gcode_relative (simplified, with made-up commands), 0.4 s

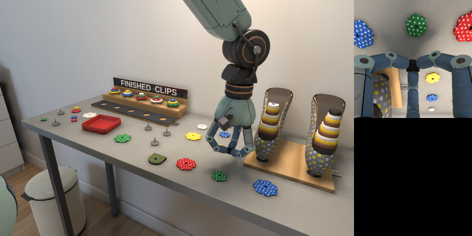R 387 -403 846, 0 1 -100, 52 86 0, 14, tips 0 -15 132, 13 7 132, -13 8 132. Base. Camera -83 -496 1136, 81 42 -40, 47 -88 2

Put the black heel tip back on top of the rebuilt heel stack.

G91 G1 X14.2 Y-19.2 Z86.6 A0.0 B0.0 C0.0 S0.0
